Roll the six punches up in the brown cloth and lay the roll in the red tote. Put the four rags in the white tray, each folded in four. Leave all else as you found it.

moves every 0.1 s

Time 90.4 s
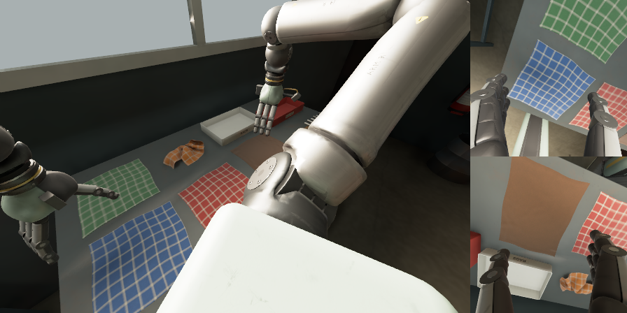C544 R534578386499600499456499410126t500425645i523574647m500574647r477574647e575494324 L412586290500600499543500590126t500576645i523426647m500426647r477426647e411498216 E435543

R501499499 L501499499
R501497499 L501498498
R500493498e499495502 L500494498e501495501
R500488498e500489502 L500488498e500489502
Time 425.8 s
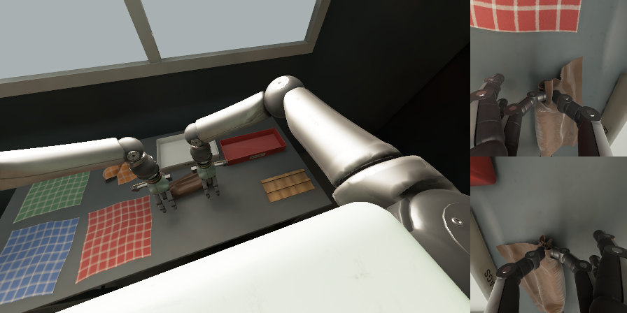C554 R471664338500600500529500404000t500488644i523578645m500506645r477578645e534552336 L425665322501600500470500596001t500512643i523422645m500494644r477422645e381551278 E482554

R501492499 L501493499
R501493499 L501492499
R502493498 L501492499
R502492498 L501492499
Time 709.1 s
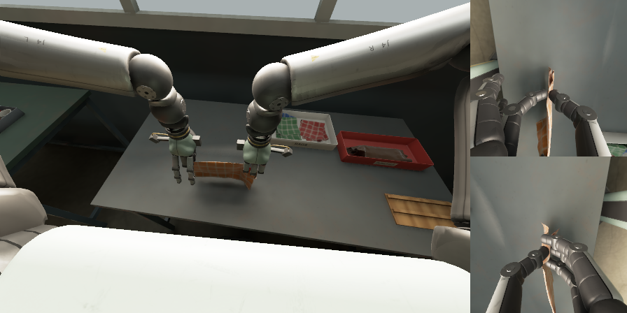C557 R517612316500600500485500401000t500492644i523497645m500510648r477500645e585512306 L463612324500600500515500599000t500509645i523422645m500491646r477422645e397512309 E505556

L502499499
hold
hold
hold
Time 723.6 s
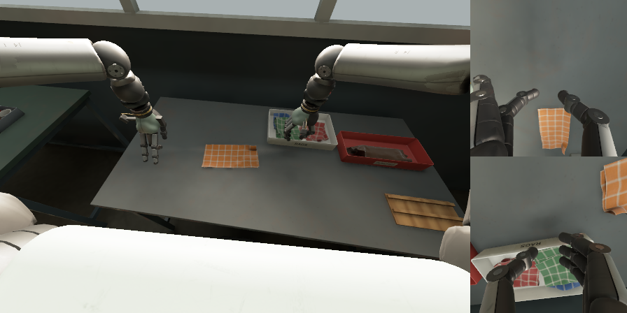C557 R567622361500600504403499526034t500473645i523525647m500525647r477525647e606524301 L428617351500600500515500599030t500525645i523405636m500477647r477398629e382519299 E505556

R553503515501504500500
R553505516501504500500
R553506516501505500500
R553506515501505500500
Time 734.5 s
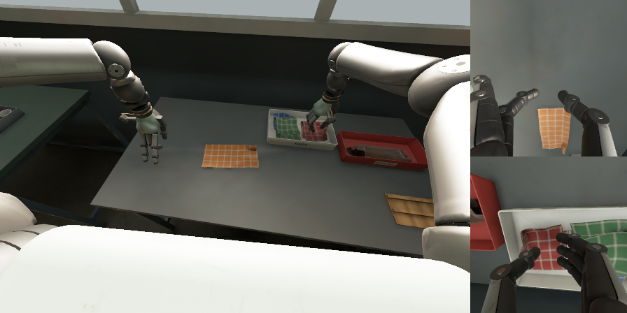C557 R595627380509600499401509511026t500477645i523521646m500521647r477521647e594534309 L428617351500600500515500599030t500525645i523405636m500477647r477398629e381519299 E505556

R450501503500500504500
R449502503501500504500
R451502503501500504500
R454502503
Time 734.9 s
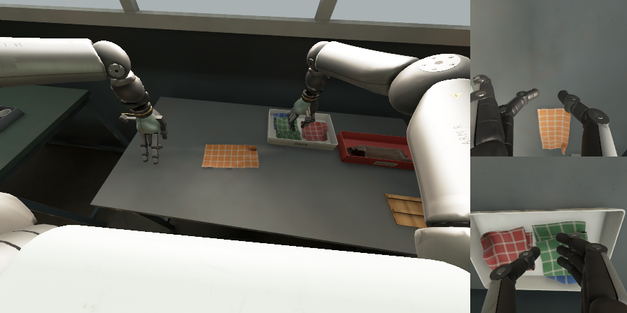C557 R574628382504600500401504511026t500477645i523521646m500521647r477521647e586535312 L428617351500600500515500599030t500525645i523405636m500477647r477398629e382519299 E505556

R458502503500500503500
R468501502
R479500500501500502500
R490500499
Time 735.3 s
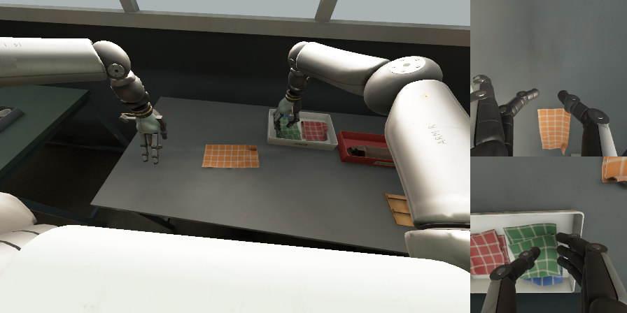C557 R559628384501600500401501511026t500477645i523521646m500521647r477521647e578537314 L428617351500600500515500599030t500525645i523405636m500477647r477398629e382519299 E505556

hold
hold
hold
hold
R501501498500500501500
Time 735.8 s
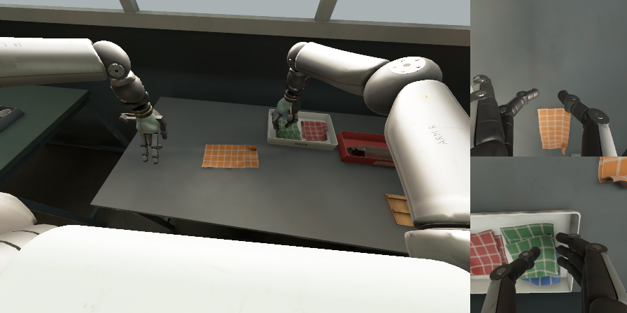C557 R558629384500600500401500511026t500477645i523521646m500521647r477521647e578537314 L428617351500600500515500599030t500525645i523405636m500477647r477398629e382519299 E505556

R501504499500499501500
R501505499500499502500
R501505499
R502505499501499501500
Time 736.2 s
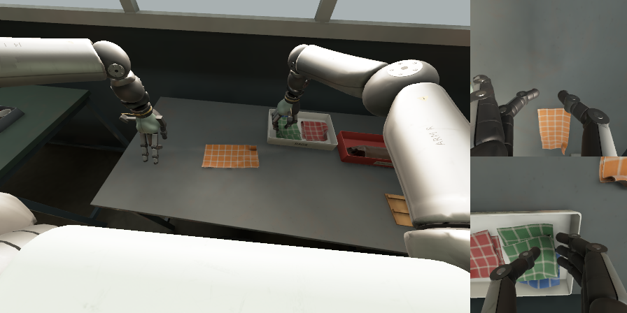C557 R558631385498600500401498510026t500477645i523521646m500521647r477521647e578539314 L428617351500600500515500599030t500525645i523405636m500477647r477398629e382519299 E505556

R501505499501499501500
R501505499500499502500
R501505499500499502500
R501505499
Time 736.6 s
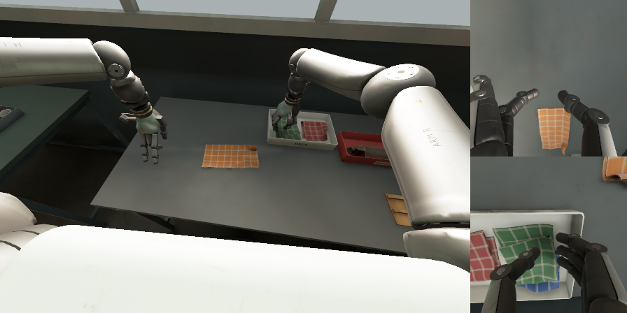C557 R558633385496600500400496508026t500477645i523521646m500521647r477521647e578541314 L428617351500600500515500599030t500525645i523405636m500477647r477398629e382519299 E505556

R501505499501499501500
R500505499
R501505499500499501500
R501505499500499502500
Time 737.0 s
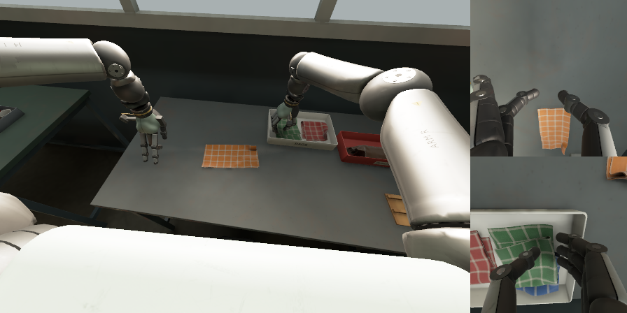C557 R558635385495600501400495507026t500477645i523521646m500521647r477521647e578542315 L428617351500600500515500599030t500525645i523405636m500477647r477398629e382519299 E505556

R501505499
R500504498
R500504498500499500500
R501505498
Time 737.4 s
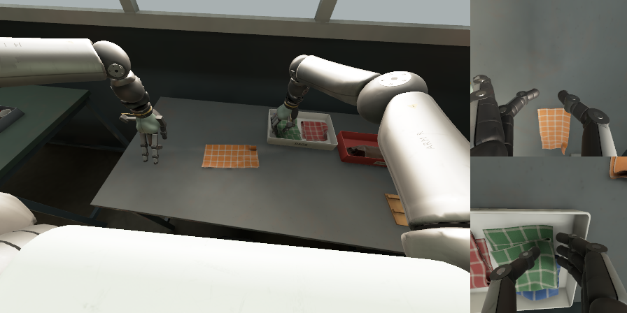C557 R558638386493600501400493507026t500477645i523521646m500521647r477521647e578544315 L428617351500600500515500599030t500525645i523405636m500477647r477398629e382519299 E505556

R501505498
R501505498
R500505498
R500504498
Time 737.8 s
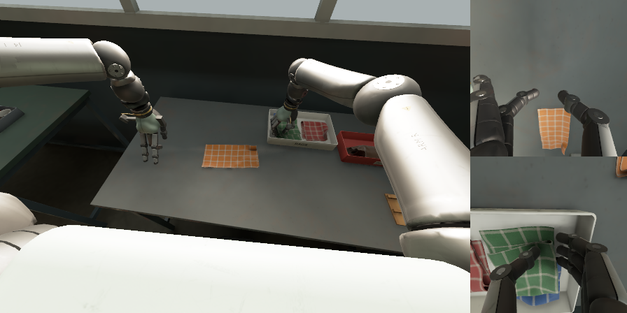C557 R558641386493600501400493506026t500477645i523521646m500521647r477521647e577546315 L428617351500600500515500599030t500525645i523405636m500477647r477398629e382519299 E505556

R501502498
R501500498
hold
hold
R500499498t500503500i500498500m500498500r500498500
